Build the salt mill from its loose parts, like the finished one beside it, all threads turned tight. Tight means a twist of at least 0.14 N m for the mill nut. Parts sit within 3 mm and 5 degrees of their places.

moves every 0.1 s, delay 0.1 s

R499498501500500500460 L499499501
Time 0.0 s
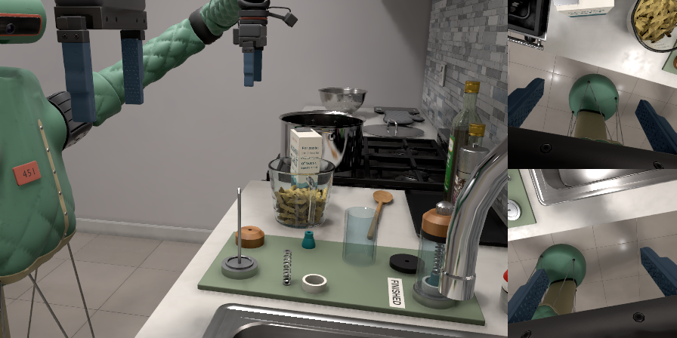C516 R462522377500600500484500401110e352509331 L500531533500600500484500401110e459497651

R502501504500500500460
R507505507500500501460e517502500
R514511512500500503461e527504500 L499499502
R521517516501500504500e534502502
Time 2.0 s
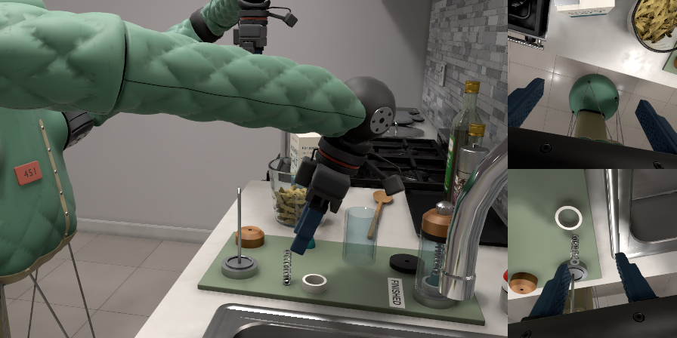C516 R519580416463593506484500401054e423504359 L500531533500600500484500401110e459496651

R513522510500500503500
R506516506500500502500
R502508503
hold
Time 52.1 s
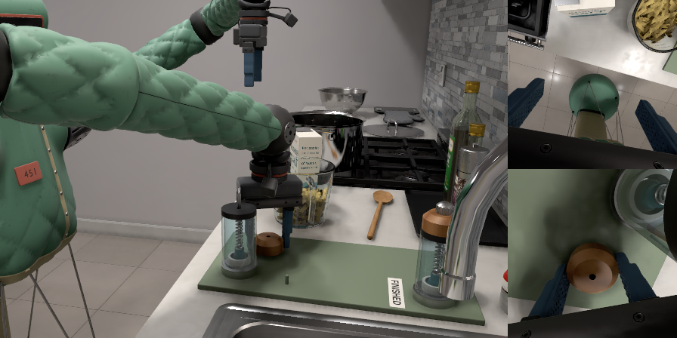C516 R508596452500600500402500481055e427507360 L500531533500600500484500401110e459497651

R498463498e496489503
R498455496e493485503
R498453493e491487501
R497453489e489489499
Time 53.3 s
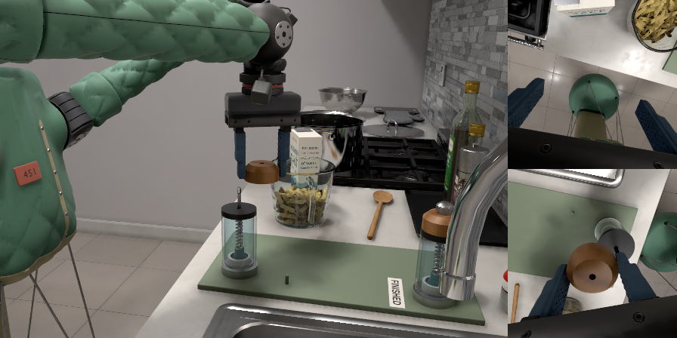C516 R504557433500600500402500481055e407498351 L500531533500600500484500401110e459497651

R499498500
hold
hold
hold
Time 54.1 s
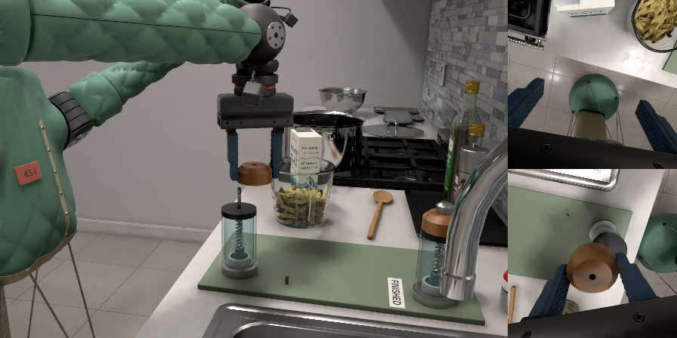C516 R500558432500600500402500481055e404499350 L500531533500600500484500401110e459497651

R485505503
R493505502
R498505501e506501502
R499505501e506500503
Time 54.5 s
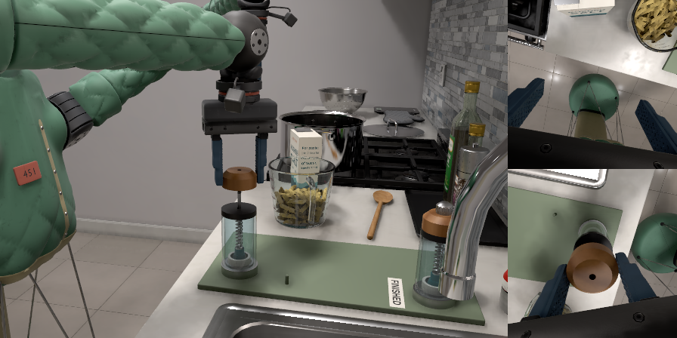C516 R495560433500600500402500481055e402501347 L500531533500600500484500401110e459497651

R499502501
hold
hold
hold
hold
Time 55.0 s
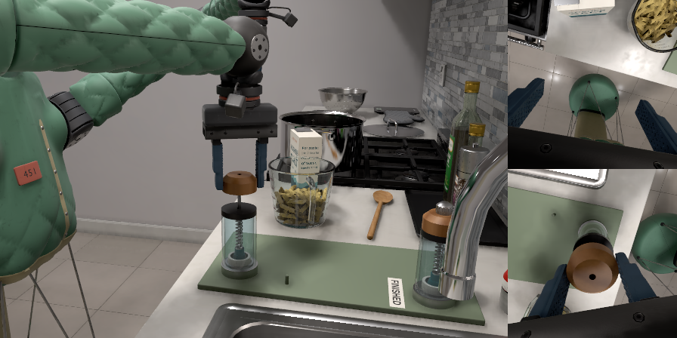C516 R495562433500600500402500481055e402500347 L500531533500600500484500401110e459497651

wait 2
R498504501
R498510501
R499514501
R499513501
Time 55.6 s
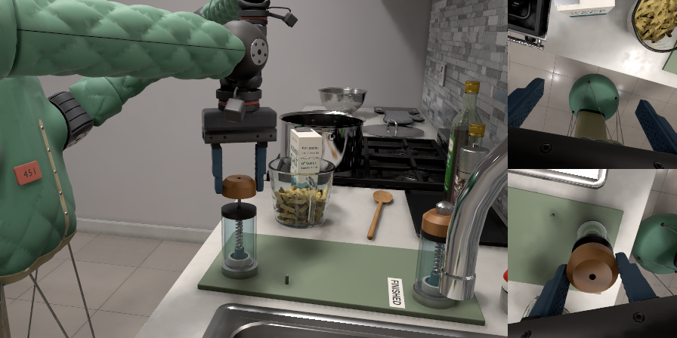C516 R495564433500600500402500481055e402501347 L500531533500600500484500401110e459497651

R499510501
R499507501
hold
hold
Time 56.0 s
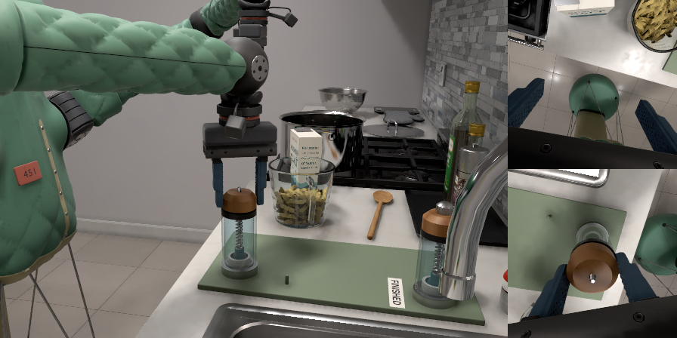C516 R495570433500600500402500481055e403504346 L500531533500600500484500401110e459497651

hold
R499499500500500500513 L496502494499501498472
R499498500 L493506486498502495500
R499491500e504496504 L489510476497503492500
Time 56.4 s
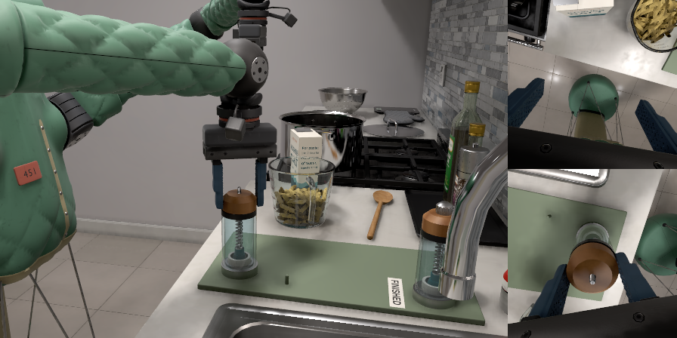C516 R495570433500600500402500481055e403504346 L500531533500600500484500401110e460497651

R500482501e503493505 L487514467496504489500
R507474502500498500500e508491509 L486518460495504487500e512496480
R516471503500495500500e515491513 L487520456494505486500e514496476
R533480506500492500500e528493519 L489521453493506485500e516496472
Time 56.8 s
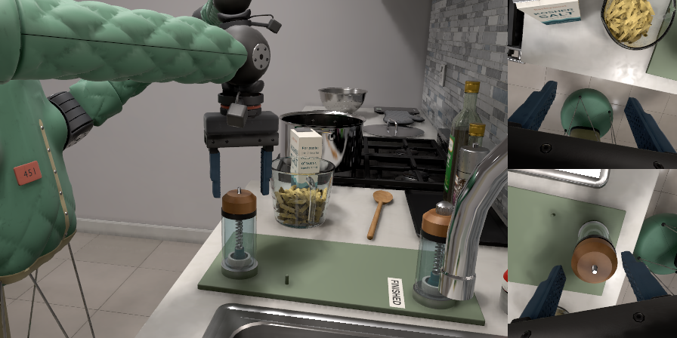C516 R496564433500600500402500479068e403501348 L495538518516599494479498402082e463495645

R546494508500491500500e539498524 L490522453494506485500e517496469
R551505509500490500500e544504526 L490522454494505485500e517496466
R551509508500490500500e544508526 L490522453493505485500e517497463
R551512508500490499500e545510527 L490522451493506485500e518497459
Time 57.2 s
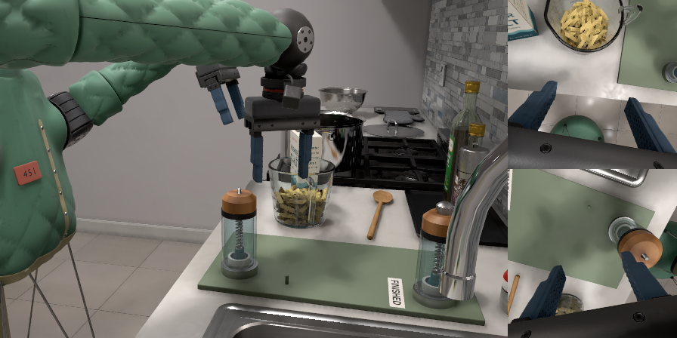C516 R514560436500600500406500467068e416499357 L491548497537592484470495405082e468491632

R549514508500490499500e543512527 L491521453494506485500e519499456
R549516509500490499500e544515529 L490521453494506485500e519501452
R549518509500490499500e543518530 L492522453494506485500e519504450
R549519508499490499500e542521532 L493523453493505485500e519508448
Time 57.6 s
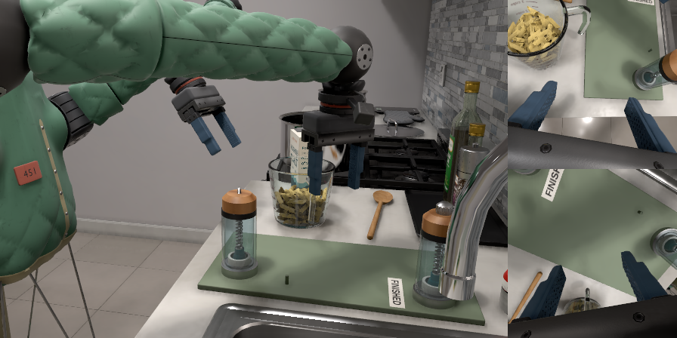C516 R537566439499600501412500453068e433503368 L487558476554579472460495408082e475488613

R549519508499490499500e542523533 L493523453493505485500
R549520509500490499500e542525535 L494523453494506484500
R548520508500490499500e539526536 L496523456494505485500
R547521508500490499500e540529540 L497522461494505487500
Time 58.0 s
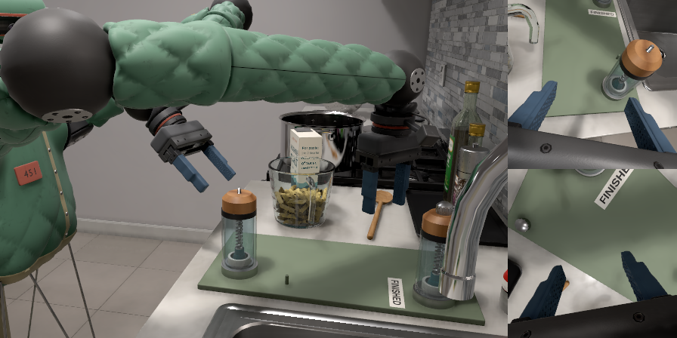C516 R559575442499600500420499440068e448510381 L485569455567563461452497412082e482490589

R546522509500491499500e538531542 L499519468495504489500
R541521508499491499500 L501515480497503492500
R534518506499492499500 L503511491498502495500
R523512505500495499500 L502505498
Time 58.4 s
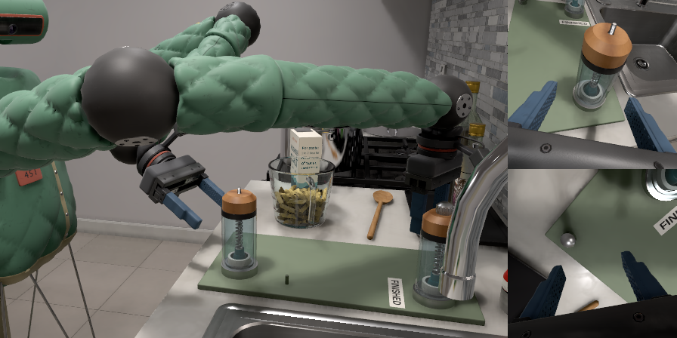C516 R579585446499600500430499429068e462520396 L485579440574549453446500416082e486497571

R514509503500497499500
R505503501
hold
R499498501
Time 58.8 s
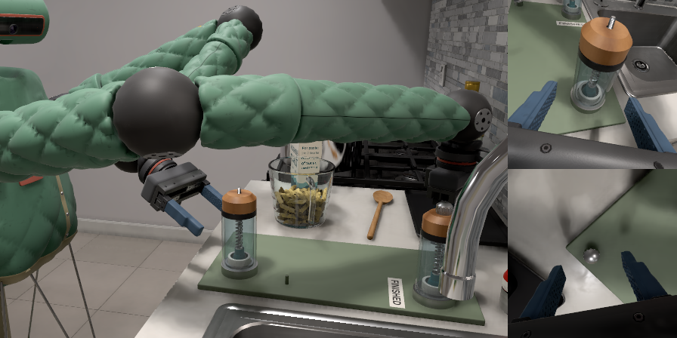C516 R586590447499600500433500425068e467525402 L485580439574547452446500416082e487499570

hold
L500499501
hold
L499498501
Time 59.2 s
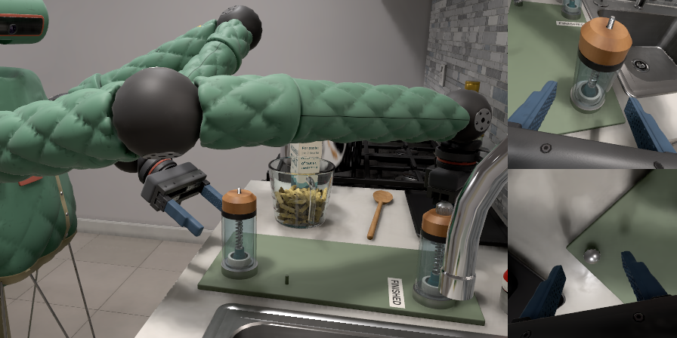C516 R586590447500600500433500425068e467525402 L485580439574547452446500416082e487499570

L498497502
R499498502
R499498502 L499498501
hold
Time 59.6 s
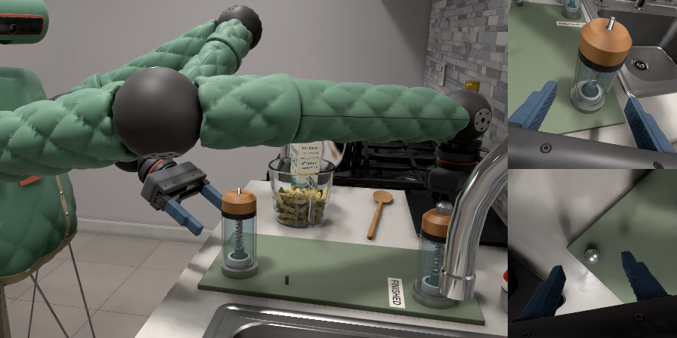C516 R587590447500600500433500425068e467525403 L485580440574547452446500416082e487499570

hold
R499504501500500499470 L503500498
R499509501 L509502494
R499514500 L515504490
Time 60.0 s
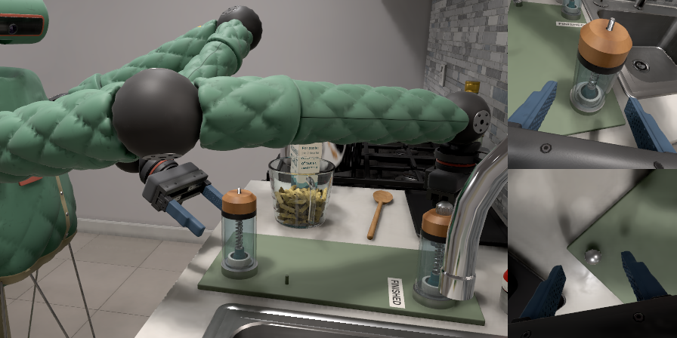C516 R587591447500600500433501425060e467526402 L487580439574547452446500416082e487499570

R499515500 L519504488
R498513501 L518504489
R498508502 L514504491
L510502494
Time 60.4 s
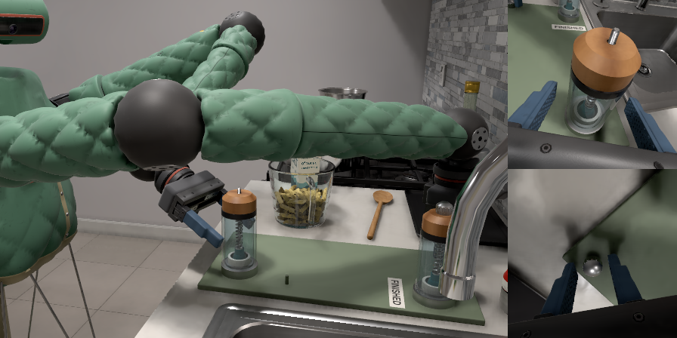C516 R587597447500600500433500425038e468529401 L494583434574547452446500416082e489502568

R498499501 L507500497
L503499499
hold
L499498501500499500500
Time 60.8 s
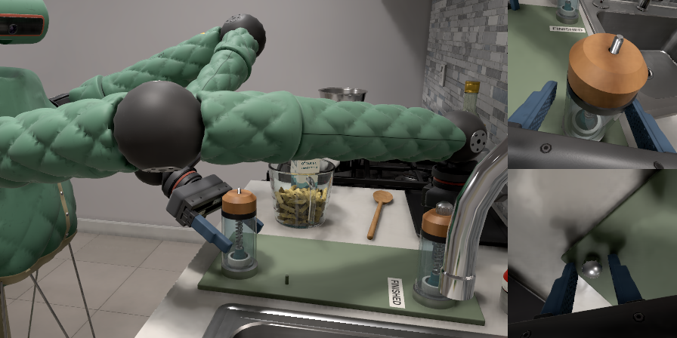C516 R586598447500600500433501425038e468529401 L497584432574547452446500416082e490504567

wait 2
L499499501
hold
R499498501500500500476 L499498501500500500468
L499498501
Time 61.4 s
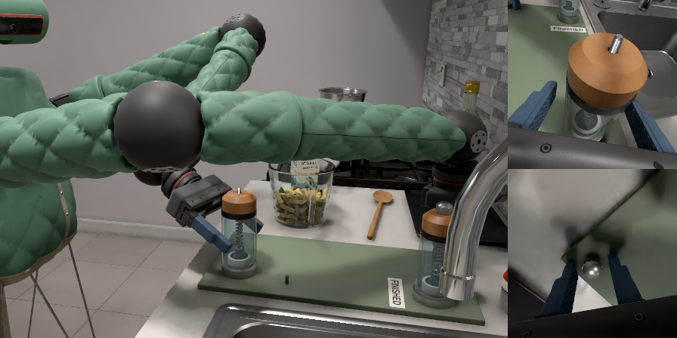C516 R586598447500600500433501425038e468529401 L497584432575547453446500416082e490504566

hold
hold
hold
hold
R498494501499499500490
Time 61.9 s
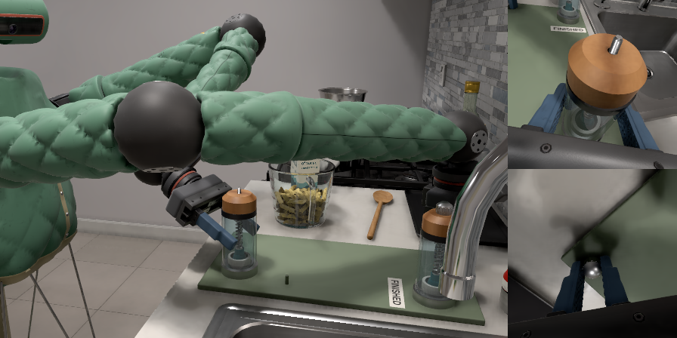C516 R586598447500600500433501425021e468529401 L497584432575547453446500416057e489504566

R497487501 L499499501499500500490
R490481500500498500500
R479477498500496500500e493490491
R467475495500494500500e485485480
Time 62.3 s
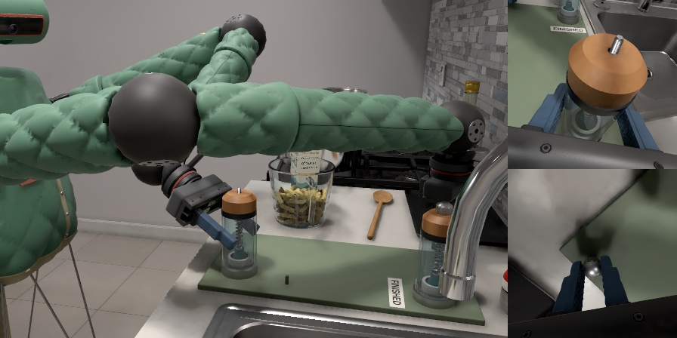C516 R584593446500600500435500424021e466527400 L497584432574547452446500416057e490504566

R458475495500493500500 L499500501
R452478494500493501500 L499500501500500500500
R451480494500492501500
R450481494500492501500e474491470
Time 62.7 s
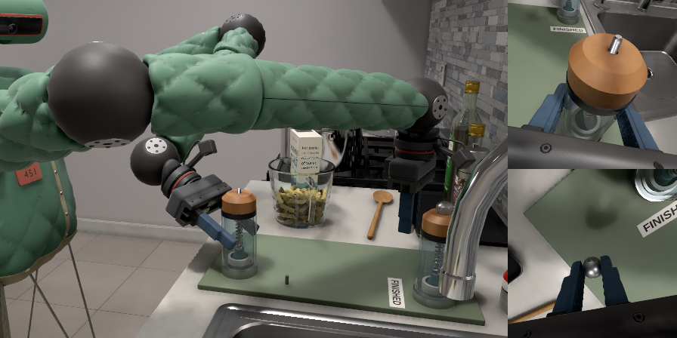C516 R565583444501600500444500417021e455517385 L497584432575547453446500416057e490504566

R450481494500492501500e474491472
R450481494500492501500e474494473
R450482494500493501500e473495474
R450482493500493501500e473497475
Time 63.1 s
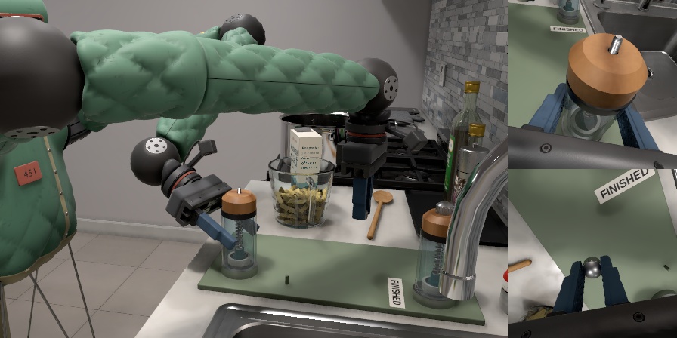C516 R544576440501600500454500411021e441511371 L497584432575547453446500416057e490504567

R451482494500492501500e473499476
R451482494500492501500e473499477
R451481494500492501500e472499478
R450480494500492501500e471500479
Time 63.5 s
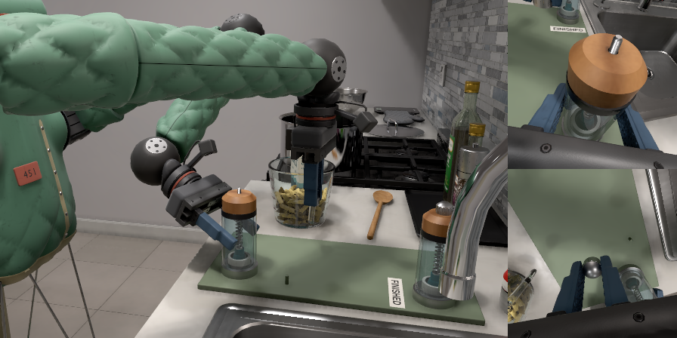C516 R523569437501600500465500406021e426508358 L497584432575547453446500416057e490504567

R450478494500492501500e471501480
R455478495500493501500e474501483
R464479496500494501500e480501487
R472482497500495501500e485501491
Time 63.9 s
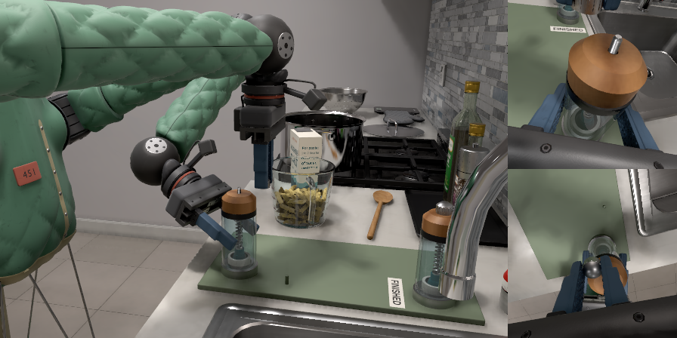C516 R503560434501600500475500403021e411507349 L497584432575547453446500416057e490504567

R482486498
R490491500500498500500
hold
hold
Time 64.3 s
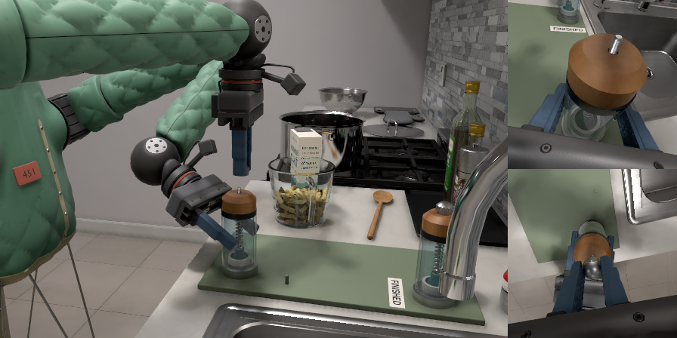C516 R496555433500600500480500402021e405507346 L497584432574547453446500416057e490504567

hold
R498505502
R497511503
R497511502
